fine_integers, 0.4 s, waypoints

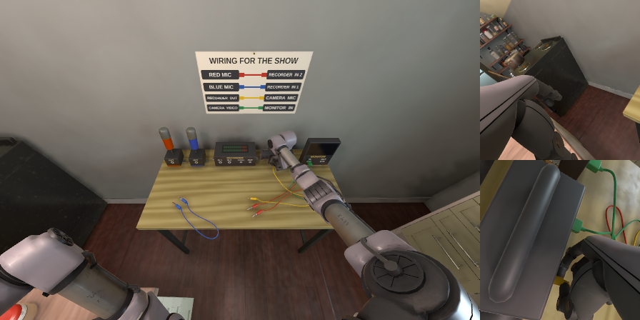R 496 -615 43, 53 34 -78, -70 -35 -62, 0, tips 10 41 106, 22 57 109, 5 45 63, -12 42 56, -28 40 51. L 584 206 310, 9 -4 -100, -93 -36 -7, 96, tips 15 12 123, 26 -105 124, 5 -106 125, -16 -106 122, -40 -102 103. Base. Head -46 49. Camera 214 -55 779, 46 -47 -75, -72 -70 0
49561,-61451,4285,-21466,12963,-3909,0,1032,4116,10611,2177,5695,10934,500,4452,6288,-1173,4246,5592,-2767,3984,5109,58409,20620,30951,-25686,17731,-1452,9600,1501,1197,12309,2592,-10542,12444,500,-10618,12530,-1612,-10634,12168,-3972,-10202,10319,0,0,0,-7971,8515

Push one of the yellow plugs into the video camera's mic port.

49640,-61520,4524,-21490,12957,-3995,0,1774,5296,9995,2075,4149,9956,500,4434,6310,-1162,4243,5587,-2737,3957,5119,58598,20439,31025,-25690,17733,-1494,9600,1500,1195,12310,2591,-10540,12445,500,-10616,12531,-1612,-10633,12168,-3972,-10201,10319,-5,-1,-3,-7967,8515
